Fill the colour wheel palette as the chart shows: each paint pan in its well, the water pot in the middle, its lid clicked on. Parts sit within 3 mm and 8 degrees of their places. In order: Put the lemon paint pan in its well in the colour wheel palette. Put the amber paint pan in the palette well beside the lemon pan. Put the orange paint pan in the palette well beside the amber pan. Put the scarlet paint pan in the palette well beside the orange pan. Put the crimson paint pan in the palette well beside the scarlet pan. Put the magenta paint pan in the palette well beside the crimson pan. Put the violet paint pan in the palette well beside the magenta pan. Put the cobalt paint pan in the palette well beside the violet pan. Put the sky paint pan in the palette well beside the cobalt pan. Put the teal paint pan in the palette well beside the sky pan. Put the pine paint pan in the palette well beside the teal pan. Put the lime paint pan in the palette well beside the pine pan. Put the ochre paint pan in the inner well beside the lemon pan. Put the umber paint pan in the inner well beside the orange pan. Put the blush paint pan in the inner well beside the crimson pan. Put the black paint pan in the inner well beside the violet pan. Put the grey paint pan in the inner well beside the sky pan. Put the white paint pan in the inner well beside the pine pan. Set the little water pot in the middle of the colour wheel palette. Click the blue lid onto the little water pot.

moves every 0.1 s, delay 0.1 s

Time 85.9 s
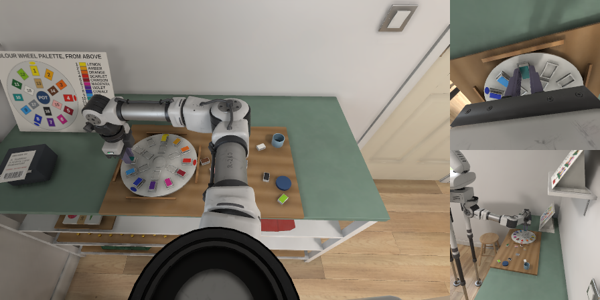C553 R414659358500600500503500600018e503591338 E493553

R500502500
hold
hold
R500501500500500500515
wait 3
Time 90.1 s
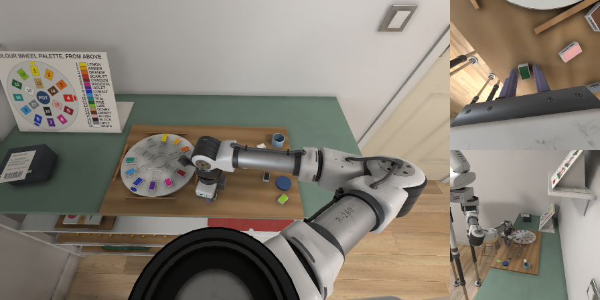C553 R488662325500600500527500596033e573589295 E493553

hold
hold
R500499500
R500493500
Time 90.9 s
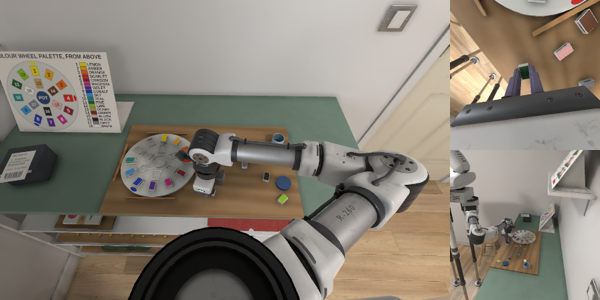C553 R486655327500600500527500596018e572587297 E493553

R460485526500505500500e467497542
R454493529500505500500e459500545
R453498531500505500500e458502541
R453500531500505501500e457504536
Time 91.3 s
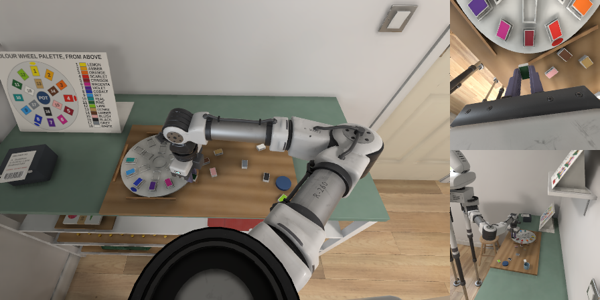C553 R470650337500600500534500594018e560585312 E493553

R454500530500505501500
R454500530501505500500
R453500531501505500500
R453500531501505500500e452500523
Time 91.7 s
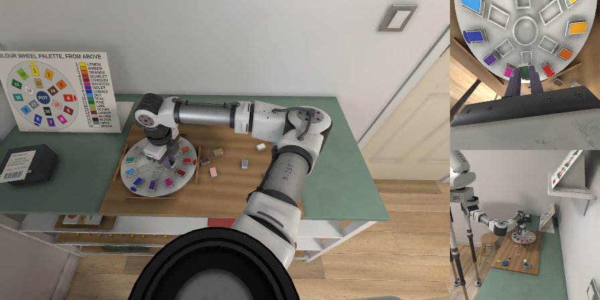C553 R451650349500600500540500592018e542587326 E493553

R453500531501505501500e451498520
R454500531501505501500
R455502530500506500500
R458505528500506500500
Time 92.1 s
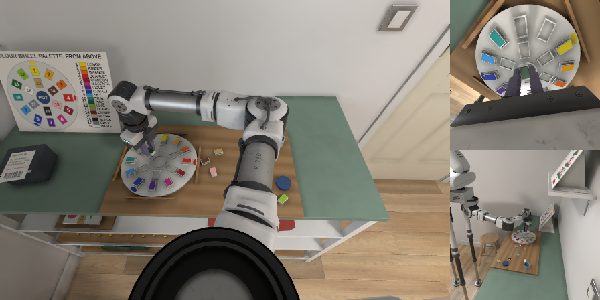C553 R432650361500600499547500588018e522587335 E493553

R464509524501505500500
R476512517501504501500
R487513510501503501500
R495509505e495501500
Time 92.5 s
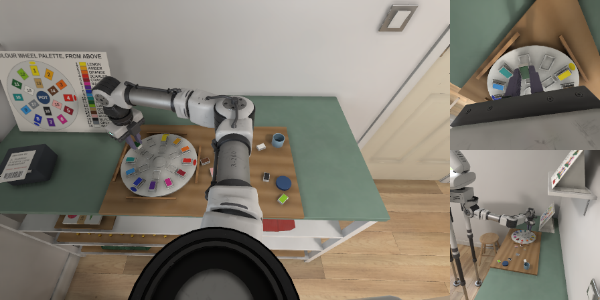C553 R419654370500600499553501585018e505589338 E493553

hold
hold
hold
R500505499
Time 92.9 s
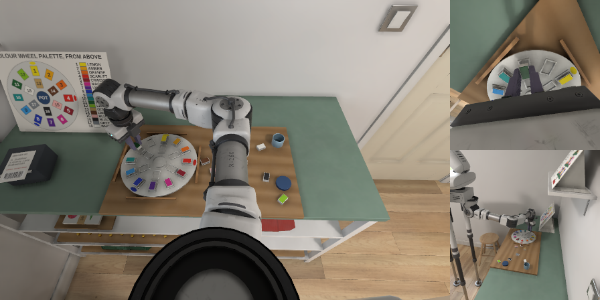C553 R418656370500600500553500585018e503589338 E493553

R500510499
R500512499500499500500
R500509500
R500507500
